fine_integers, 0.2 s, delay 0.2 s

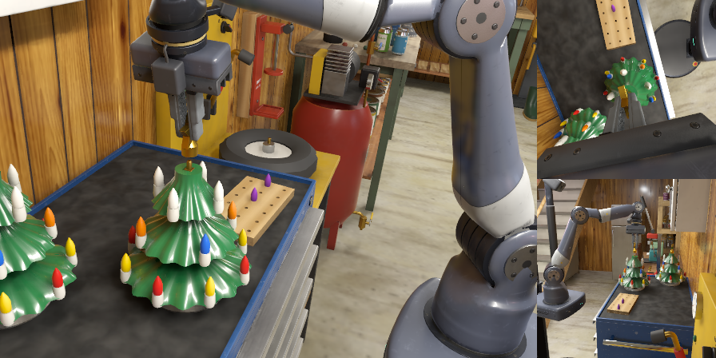R 470 247 266, 5 -24 -97, -98 -19 0, 9. Base. Camera 89 762 529, 40 -79 -46, -87 -49 9
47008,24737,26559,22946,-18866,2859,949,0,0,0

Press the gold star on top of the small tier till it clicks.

47018,24693,25492,23076,-18834,2842,0,-9,-27,0
